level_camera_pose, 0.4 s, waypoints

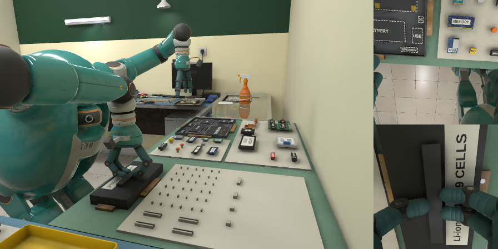R -156 300 650, 4 100 -1, -96 5 27, 10, tips 0 -15 129, 12 13 131, -12 13 130. L -17 123 1101, 0 100 0, -28 0 -96, 126, tips 0 75 145, 12 -74 147, -12 -74 147. Base. Camera 327, 0 24 97, 100 2 0
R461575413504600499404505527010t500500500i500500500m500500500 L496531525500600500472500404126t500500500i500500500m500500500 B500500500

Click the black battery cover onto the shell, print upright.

R461575413505600498404505527014t500497500i500502500m500502500 B501500500
